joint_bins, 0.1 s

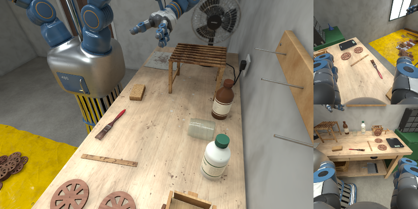R joints 16 24 1 110 52 69 -39, 440 -110 331, 5 93 -37, 100 -8 -6, 115, tips 0 -72 116, 15 70 117, -15 70 117. L joints 92 8 4 110 57 92 -55, 219 499 359, 83 -45 -33, -49 -87 -4, 115, tips 0 72 116, 15 -71 117, -15 -71 117. Torso joints 301. Camera 749 719 559, -69 -26 -68, -32 95 -4

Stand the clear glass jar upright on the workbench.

128 128 128 128 128 128 128 255 128 128 128 128 128 128 128 128 128 128 128 127 130 132 123 130 255 128 128 128 128 128 128 128 128 128 128
